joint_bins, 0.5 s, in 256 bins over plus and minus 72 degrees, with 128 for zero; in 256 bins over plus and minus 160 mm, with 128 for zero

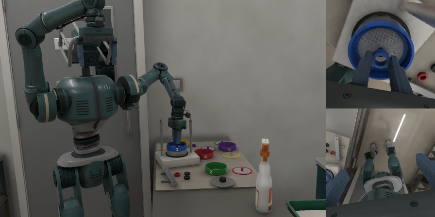R joints 156 8 -129 63 -24 106 -140, 408 -84 572, 0 0 -100, 0 -100 0, 110. L joints 58 126 -89 141 87 -59 101, 161 421 129, 0 -7 -100, 100 -5 0, 27. Torso joints 489. Base. Camera 1465 -500 601, -83 53 -18, 55 84 -3

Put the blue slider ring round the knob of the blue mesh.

128 128 128 128 128 128 128 255 126 123 122 126 121 134 132 55 128 128 128 128
